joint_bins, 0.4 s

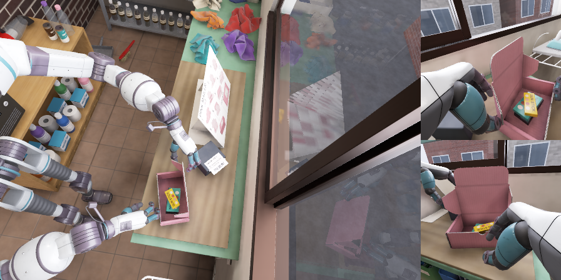R joints 9 25 -20 124 30 -53 38, 540 -43 907, 11 59 -80, 98 4 17, 35, tips 21 36 153, 30 81 155, 3 102 161. L joints 33 42 -27 109 59 -56 18, 658 151 962, 0 -42 -91, -92 35 -16, 49, tips 21 -23 154, 30 -93 154, 6 -93 154. Torso joints 550. Base. Camera 730 -200 1949, 3 44 -90, 98 16 11

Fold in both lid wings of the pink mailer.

128 128 128 128 128 128 128 57 128 128 128 128 128 128 130 112 124 128 128 128 127 128 128 128 108 128 129 127 128 128 128 128 128 128 128 128 128 128
